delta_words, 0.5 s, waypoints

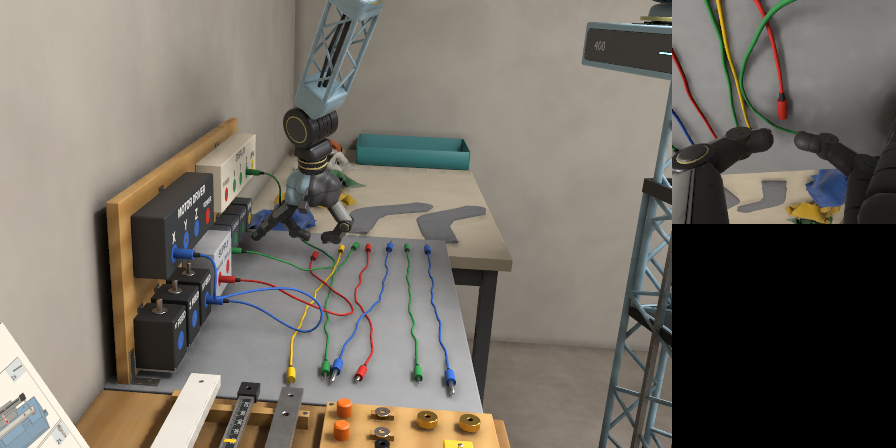R -26 491 1440, 6 96 27, -97 -1 24, 23, tips 0 -24 157, 30 125 157, 0 22 160, -30 122 159. Base. Camera 529, 1 30 95, 100 -4 0

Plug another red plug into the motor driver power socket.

R left 5 down 34 near 23 ccw 1 open 1t500500500i500500500m500500500r500505495 B500500500
